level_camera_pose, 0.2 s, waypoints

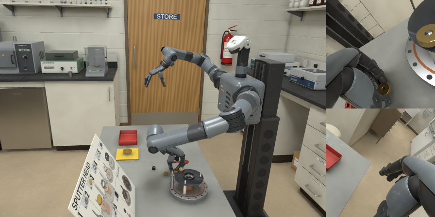R -47 391 1619, -1 100 1, -99 0 -10, 96, tips 17 -13 122, 29 106 123, 6 107 125, -18 107 121. L 73 665 1033, -1 100 1, -93 0 -37, 17, tips 16 -27 124, 25 -63 125, 6 -58 125, -14 -43 57. Base. Camera 681, 1 33 95, 100 -2 0
R488598655499600501401500490096t500500500i500500500m500500500r500500500 L518666508499600501407500463017t500500500i500500500m500500500r500500500 B500500500

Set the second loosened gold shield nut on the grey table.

R488598654500600500401500490096 L518667508499600501407499462020t500501500i500497500m500497500
